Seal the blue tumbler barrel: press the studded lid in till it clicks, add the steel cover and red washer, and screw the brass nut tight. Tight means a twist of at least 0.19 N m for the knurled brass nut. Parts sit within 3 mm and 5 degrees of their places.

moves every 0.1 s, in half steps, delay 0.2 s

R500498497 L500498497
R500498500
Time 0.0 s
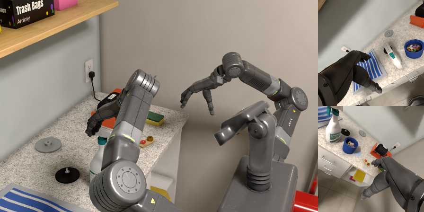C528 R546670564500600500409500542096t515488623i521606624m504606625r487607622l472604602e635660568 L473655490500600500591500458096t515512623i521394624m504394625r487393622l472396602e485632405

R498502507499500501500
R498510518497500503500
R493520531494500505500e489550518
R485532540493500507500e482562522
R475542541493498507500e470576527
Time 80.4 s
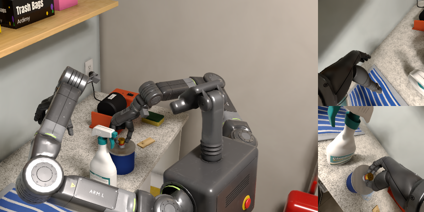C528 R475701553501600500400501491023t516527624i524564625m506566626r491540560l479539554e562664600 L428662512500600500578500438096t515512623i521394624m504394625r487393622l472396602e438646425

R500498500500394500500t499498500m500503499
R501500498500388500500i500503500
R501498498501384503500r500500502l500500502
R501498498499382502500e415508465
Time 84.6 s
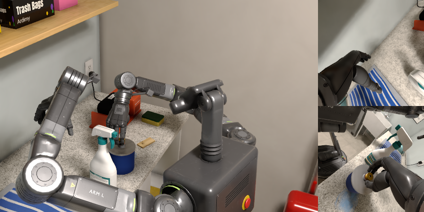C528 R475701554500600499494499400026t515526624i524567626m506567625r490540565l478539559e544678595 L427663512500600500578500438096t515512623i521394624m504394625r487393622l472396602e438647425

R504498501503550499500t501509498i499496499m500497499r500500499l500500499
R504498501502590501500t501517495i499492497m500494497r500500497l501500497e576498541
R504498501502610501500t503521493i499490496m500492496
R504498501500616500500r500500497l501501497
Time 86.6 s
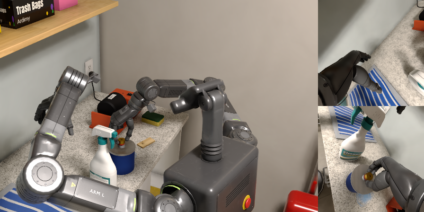C528 R475701554501600500410501457027t513526624i524568626m505567625r490540559l479540554e563671601 L428662512500600500578500438096t515512623i521394624m504394625r487393622l472396602e438646425

R502498497500382500500t501500500r500500502
R501498498500384500500r500500502l500500502e413498461
R501498498500384500500i499499499r500500502
R503496499502404501500r500500502l501500502
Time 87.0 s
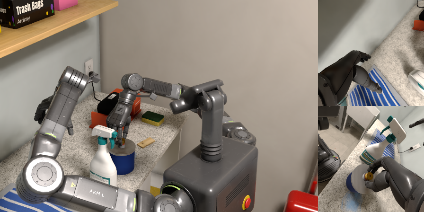C528 R475701554500600500467500406031t514524624i524570626m506569625r490540562l478540557e549678598 L427662512500600500578500438096t515512623i521394624m504394625r487393622l472396602e438646425

R504498498502446501500r500500502
R503498499r500500502
hold
hold
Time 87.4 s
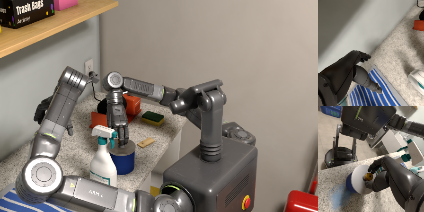C528 R475701554500600500530500405030t515524624i523569625m506569625r490540565l479539559e535677590 L427663512500600500578500438096t515512623i521394624m504394625r487393622l472396602e438646425

hold
hold
Rt500505500i500496500m500495500
R504498501500504500500
R504498501500518500500t500505500i500496500m500495500
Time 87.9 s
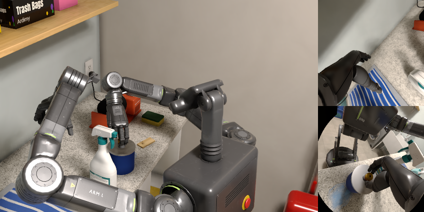C528 R475701554500600500531500405030t515524624i523569625m506569625r490540566l479540559e535677590 L427662512500600500578500438096t515512623i521394624m504394625r487393622l472396602e438646425

R503498502500536500500t501500500i500496500m499500500e533498519
R502498501500568500500i500496500
R502498501500598500500t501504499i500499500m500498499
R503500502499614502500t501512497i499496499m500494498r500500498l500500498e594494543
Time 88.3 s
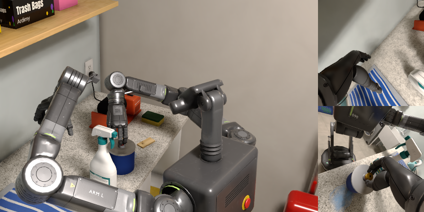C528 R475701554500600500513500401023t515528625i524565625m506566626r490540566l479540559e538677592 L427662512500600500578500438096t515512623i521394624m504394625r487393622l472396602e438646425

R502498501501614503500t501519494i499493497m500491496r500500497
R503498499501612503500t501519494i498490497m500490496l501500497
R501498498499608502500m500489496r500500497
R501498498499606502500t501516495i498491497m500491497r500500497l501500498e544458506
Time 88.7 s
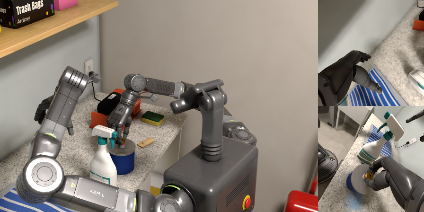C528 R475701554501600501440501420019t515531624i524565625m506565625r490540563l479540558e555675600 L428662512500600500578500438096t515512623i521394624m504394625r487393622l472396602e438646425

R500498500499602502500t502518494i499490497m500490497r500500497l500500498
R500498500500600500500r500500497l500500498
R500498500500604500500l500500498
R500498500500584500500t501511497i498495499m499494498e469458482
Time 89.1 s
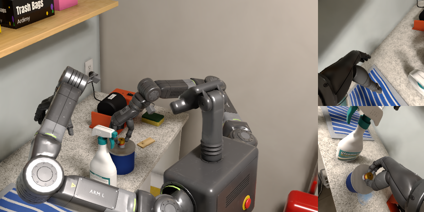C528 R475701554500600500402500481019t516530624i524564625m506564625r491540560l479540555e564668601 L428662512500600500578500438096t515512623i521394624m504394625r487393622l472396602e438647425

R500496500499532502500t500502500i499499500m500499500r500500501l500500501
R502498501500476500500t500499500i500501500m500501500
R502498501500432500500t500499500i500502500m500502500
R503498499500410500500t499499500i500502500m500503500
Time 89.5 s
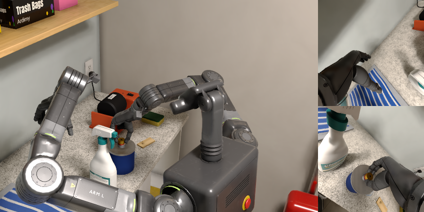C528 R475701554500600500402500521021t516529625i524564625m506564625r491540559l479540554e560660599 L427662512500600500578500438096t515512623i521394624m504394625r487393622l472396602e438646425

R503498499499402502500t499498500i500503500m500503500
R503498499499398502500t499498500i500503500m500503500
R503498499500396500500r500500501l500500501
R501498498500392500500t500498500r500500502l500500502
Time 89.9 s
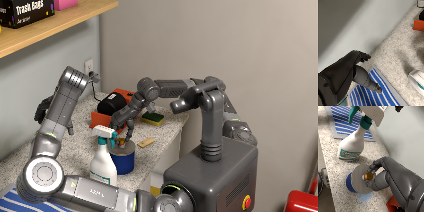C528 R475701554500600500408500460026t516527625i524567625m506567625r491540560l479540555e564668601 L428662512500600500578500438096t515512623i521394624m504394625r487393622l472396602e438646425

R501498498500388500500m500501500l500499503
R501498498499386502500t500501500i500499500m500499500r499501505l500499504
R501498498500384500500t500506500i500495500m500495500e410506459
R501498498502384501500
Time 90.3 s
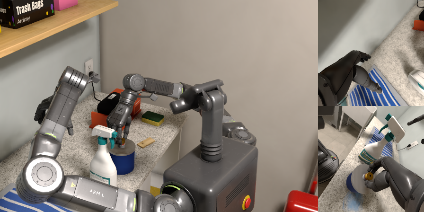C528 R475701554500600500461500408029t515525624i524569625m506569625r491540562l478539557e553676599 L427662512500600500578500438096t515512623i521394624m504394625r487393622l472396602e438646425

R501498498502422501500t500505500i500495500m500495500r500500501
R503498499500482500500t499501500i499499500m500499500
R504498501503544499500t500510497i499496499m500497499r500500499l501500499
R504500501503588499500t501516495i499494498m500495497r500500497l501501497e574498540
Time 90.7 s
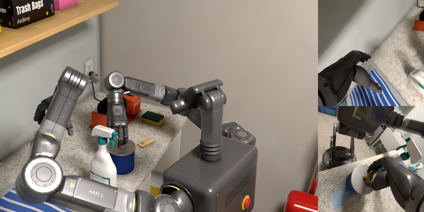C528 R475701554500600499524499403022t516528625i524565626m506564626r490540566l478539560e537677591 L427663512500600500578500438096t515512623i521394624m504394625r487393622l472396602e438646425

R504500501502608501500m500494497
R503498499499614502500t503515495i499494498r500500497l501500497
R503498499499614502500t503516495i498492498m500492497r500500497l501500498e588480530
R503498499499612502500t504518494i498491497m499491496l501500498
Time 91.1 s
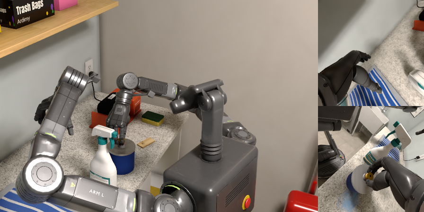C528 R475701554500600501465501406020t514530624i524564625m506565625r490540563l479540557e548677597 L428662512500600500578500438096t515512623i521394624m504394625r487393622l472396602e438646425

R501498498502606501500t504519494m499490496r500500497l500500498
R501498498502604501500l500500498
R501496498500604500500m500491497r500501497l500500498e513446494
R500496500499604502500
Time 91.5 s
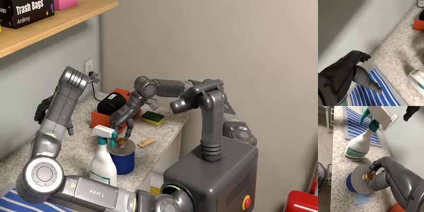C528 R475702554501600501410501457019t515530624i524564625m506564625r490540560l479539554e562671601 L428662512500600500578500438096t515512623i521394624m504394625r487393622l472396602e438646425

R500496500499598502500t503515496i499492498m500494498l500501499
R500496500501554503500t501506498i500497499m500498499r500499500l500501500
R500496500500496500500t499500500i500501500m500501500r500499501l500500501
R502498501500446500500t500499500m500502500
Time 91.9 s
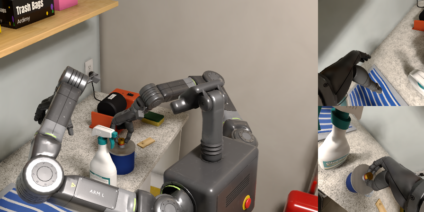C528 R475702554500600500402500518019t515530624i524564625m506564625r490541558l479540553e561661599 L428662512500600500578500438096t515512623i521394624m504394625r487393622l472396602e438646425

R503498499500416500500t500499500i499502500m500502500r500500501
R503498499500404500500t500498500i500502500m500502500
R503498499500400500500i500503500m500503500
R503498499500398500500i500502500m500502500
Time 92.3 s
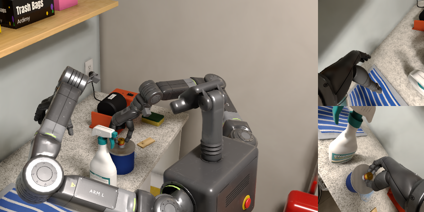C528 R475701554500600501401500484024t515528624i524567625m506566625r490540559l478540554e564665600 L428662512500600500578500438096t515512623i521394624m504394625r487393622l472396602e438646425

R501498498500394500500t500498500i500501500m500501500r500500501l500500501
R501498498500390500500t500498500r500500503l500500503
R501500498499386502500m500501500r500500504
R501498498499384502500r500500504l500500503
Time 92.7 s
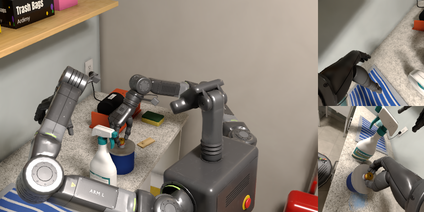C528 R475701554500600500437501422028t515526624i524569625m506569625r490540560l478540554e559674601 L428662512500600500578500438096t515512623i521394624m504394625r487393622l472396602e438646425

R501498498500382500500r500501503e402500452
R501498498500396500500r500500502l500500502
R501498498502438501500r500500502
R503498499l501500501
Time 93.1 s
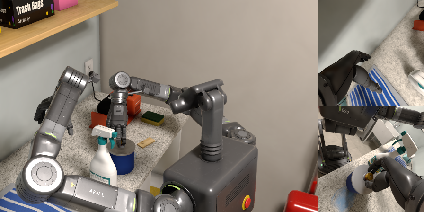C528 R475701554500600499513499401030t515525624i524569625m506569625r490541564l478540558e541678594 L427662512500600500578500438096t515512623i521394624m504394625r487393622l472396602e438646425

R506498502503496499500l501499501
hold
hold
hold
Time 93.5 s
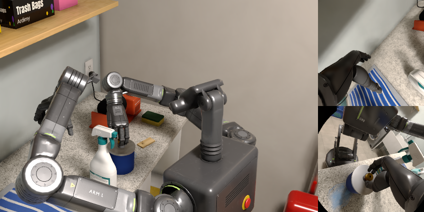C528 R475701554500600500531500405030t515525624i524569625m506569625r490540566l479539559e535677590 L427662512500600500578500438096t515512623i521394624m504394625r487393622l472396602e438646425

R500498500500502500500t500501500i500499500
R500498500500504500500t500505500i500495500m501496500
R500498500500518500500
R503498499500536500500t500505500i500495500m500496500
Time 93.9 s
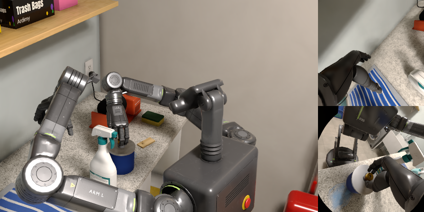C528 R475701554500600500531500405030t515525624i524569625m506569625r490540566l479539559e535677590 L427662512500600500578500438096t515512623i521394624m504394625r487393622l472396602e438646425

R503498499502568501500t500499500m500496500e559500534
R503498499502598501500i500501500m500495500
R504498501499614502500i500501500m500498500
R503498502499616502500t501509498i499495499m500497499r500500499e592484535
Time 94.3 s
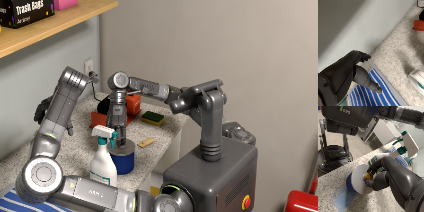C528 R475702554500600501496501400022t514527625i524564626m506565625r490540566l479539559e540677593 L427663512500600500578500438096t515512623i521394624m504394625r487393622l472396602e438646425

R502498501499612502500t502517496i499491498m499494497r500500497l500500498
R503496499501608503500t502521494i498489497m499491496l501500497
R503498499501604503500m499491496r500500497
R501496498499602502500t502517495r500500497l501501497e523454498
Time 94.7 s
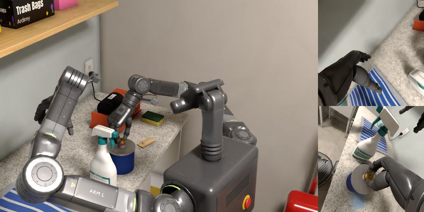C528 R475702554501600500426501433019t514530624i524564626m506564625r490540564l479539558e558674600 L428662512500600500578500438096t515512623i521394624m504394625r487393622l472396602e438646425

R500496500500602500500t503519494i498489497m500490496
R500496500500604500500r500500497l500500498
R500496500499584502500t501512497i499493498m500494498r500500499l500500499
R501496498499532502500t500502500i500499500m500499500r500500501l500500501
